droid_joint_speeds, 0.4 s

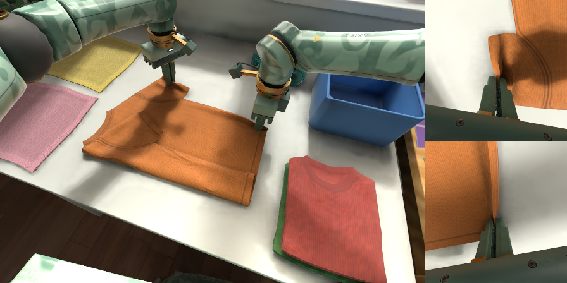R joints 109 13 -109 81 -108 86 -41, 562 -40 16, -4 0 -100, 99 -13 -4, 3. L joints 101 24 -94 53 120 -101 -66, 676 240 23, -4 3 -100, -81 58 5, 4. Torso joints 172. Base. Head 12 57. Camera 215 14 449, 53 11 -84, 20 -98 0

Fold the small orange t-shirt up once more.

[0.11, 0.05, -0.02, 0.30, -0.19, -0.06, 0.31, 0.95, 0.15, 0.38, 0.00, 0.69, -0.01, 0.06, 0.49, 1.00, 0.000, 0.000, 0.000, 0.000, 0.00, 0.00]
